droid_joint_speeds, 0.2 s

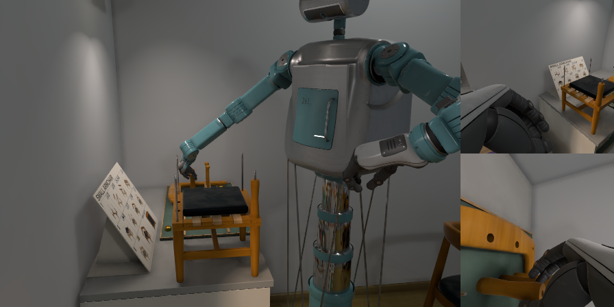R joints 30 48 -51 35 21 -64 68, 283 -691 870, -54 -19 -82, 32 -95 0, 32, tips 15 24 124, 24 71 125, 7 70 125. L joints 46 64 -23 47 114 -100 -44, 404 493 1174, -29 -53 -80, -83 55 -6, 8, tips 15 -35 124, 24 -58 125, 6 -59 125. Torso joints 493. Base. Camera 944 977 1387, -45 -86 -22, -88 47 -1

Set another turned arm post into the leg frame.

[0.00, 0.00, 0.00, -0.01, 0.00, 0.00, 0.00, 0.75, 0.000, 0.005, 0.000, 0.000, -0.010, 0.000, 0.000, -0.013, 0.000, 0.00, 0.00, 0.00, 0.00, 0.00, 0.00, 0.00, 0.91, 0.000, 0.000, 0.000, 0.000, 0.000, 0.000, 0.000, 0.000, 0.000, 0.000, 0.000, 0.000, 0.00]
